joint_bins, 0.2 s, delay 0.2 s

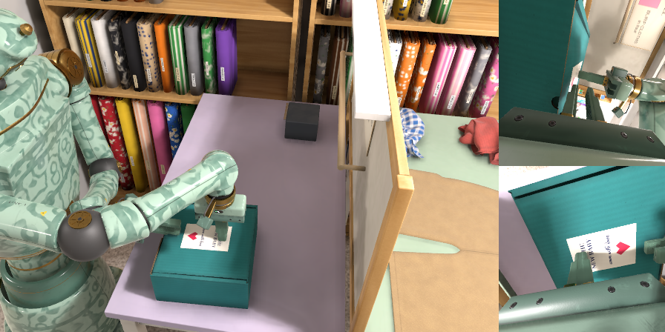R joints 99 11 -88 64 -129 110 105, 601 -61 118, 0 -1 -100, -100 -6 0, 0. L joints 28 -8 -66 103 87 97 -58, 487 -67 131, 99 8 -14, 14 1 99, 15. Torso joints 248. Base. Camera 776 -724 944, -12 74 -66, 99 17 0

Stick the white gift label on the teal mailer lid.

128 128 128 128 128 128 128 0 127 128 127 129 127 128 128 36 128 128 128 128
